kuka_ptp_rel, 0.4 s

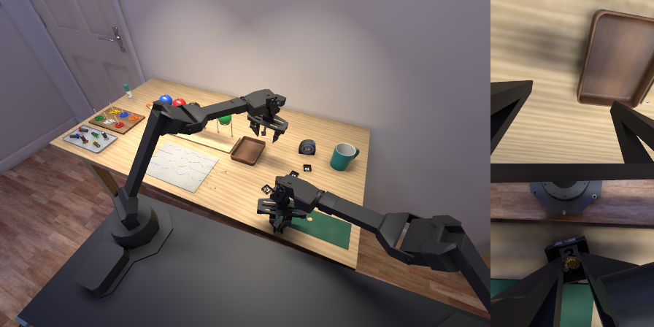R joints 69 53 52 4 78 54, 246 54 17, -8 -2 -100, -24 97 0, 15. L joints 33 35 62 -9 74 25, 540 197 132, 21 4 -98, 16 98 8, 66. Camera -132 29 707, 64 25 -73, 36 -93 0

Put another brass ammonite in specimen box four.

R: PTP_REL {A1 0.00, A2 -0.05, A3 -0.18, A4 0.08, A5 0.15, A6 0.00}
R: GRIP(17.9)
